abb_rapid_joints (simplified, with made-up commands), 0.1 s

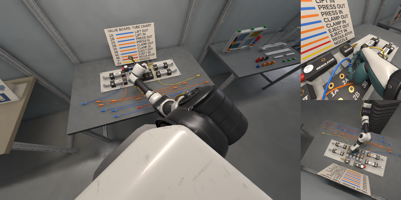R joints 21 15 67 -26 -59 107, 571 -455 59, 54 1 -84, 2 -100 0, 2, tips 18 34 107, 18 58 109, 6 45 62, -10 44 56, -22 42 50. Torso joints 429. Base. Head -45 60. Camera 40 -51 695, 35 -35 -87, -71 -71 0
MoveAbsJ [21.3,14.8,66.7,-26.2,-58.6,106.6], v10, fine, tool0;
g_MoveTo 2.3;
Set_thumb [17.8,34.1,106.6];
Set_index [18.3,58.0,108.7];
Set_middle [6.2,44.8,62.5];
Set_ring [-10.3,43.7,55.9];
Set_little [-22.3,42.1,50.4];
Set_torso [429.0];
Set_base [0.0,0.0,0.0];
Set_head [-44.9,60.0];

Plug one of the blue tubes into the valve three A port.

MoveAbsJ [21.3,14.6,66.2,-26.4,-58.3,106.7], v30, fine, tool0;
g_MoveTo 0.0;
Set_thumb [19.3,53.1,96.1];
Set_index [21.8,40.5,97.2];
Set_middle [6.1,44.8,62.6];
Set_ring [-10.4,43.7,56.0];
Set_little [-21.4,42.1,51.4];
Set_base [-0.1,-0.2,0.0];
